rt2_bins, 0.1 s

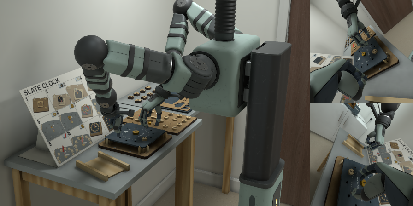R 340 -34 90, -1 0 -100, 61 79 -1, 30, tips 12 18 104, 20 60 106, 6 61 106, -8 34 55. L 391 124 97, 1 0 -100, -35 94 0, 0, tips 18 -37 67, 14 -41 105, 5 -36 62, -8 -34 55. Base. Camera -424 1337 741, 45 -83 -34, -88 -48 0

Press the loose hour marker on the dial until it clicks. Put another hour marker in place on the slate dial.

0 127 119 128 128 128 143 159 128 128 128 128 128 128 128 128 128 128 128 128 123 114 128 128 128 128 255 128 128 128 128 128 128 128 128 128 128 128 128 128 128 128
